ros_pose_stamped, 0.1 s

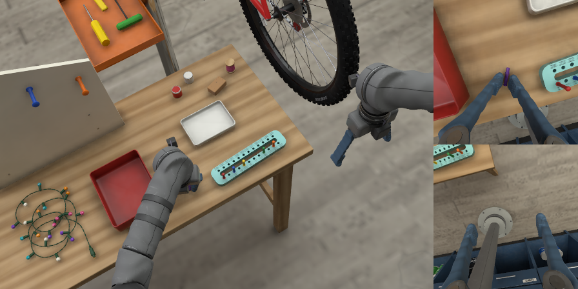R 512 -147 235, 0 0 -100, 19 -98 0, 124. L 639 294 15, 20 -4 -98, -19 -98 0, 12. Camera 67 217 1245, 48 -3 -87, -25 -96 -11
right_pose: {position: {x: 0.5122, y: -0.1473, z: 0.2348}, orientation: {x: -0.995, y: -0.098, z: 0.000, w: 0.000}}
right_gripper: {position: 0.1240}
left_pose: {position: {x: 0.6389, y: 0.2940, z: 0.0152}, orientation: {x: 0.990, y: -0.094, z: 0.104, w: 0.012}}
left_gripper: {position: 0.0119}

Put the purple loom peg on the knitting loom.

right_pose: {position: {x: 0.5123, y: -0.1473, z: 0.2347}, orientation: {x: -0.995, y: -0.098, z: 0.000, w: 0.000}}
left_pose: {position: {x: 0.6388, y: 0.2942, z: 0.0132}, orientation: {x: 0.990, y: -0.094, z: 0.104, w: 0.012}}
left_gripper: {position: 0.0000}
